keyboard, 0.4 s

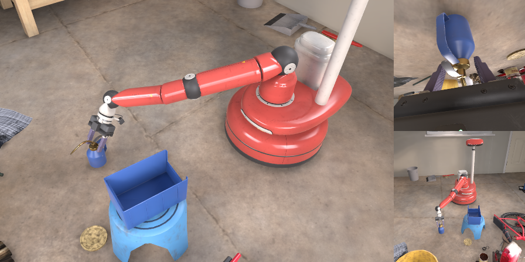R -413 1144 981, -39 79 -47, 77 0 -64, 61. Camera 1252, 2 73 69, 100 -3 0

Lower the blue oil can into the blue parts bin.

> s1 x43
